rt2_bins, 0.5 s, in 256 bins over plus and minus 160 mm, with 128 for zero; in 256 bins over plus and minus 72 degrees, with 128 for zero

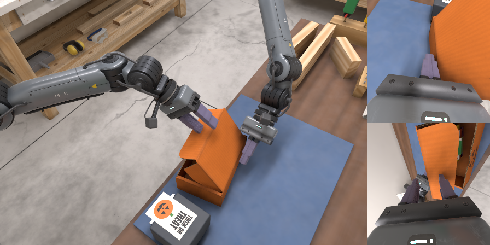R 323 80 1011, 60 37 -70, -65 -28 -71, 50. L 420 147 875, 19 -77 -62, -97 -23 0, 0. Base. Camera 652 -239 1596, -50 38 -78, 65 75 -5

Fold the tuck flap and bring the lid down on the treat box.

0 128 128 103 128 127 128 157 126 127 128 128 128 127 254 128 128 128
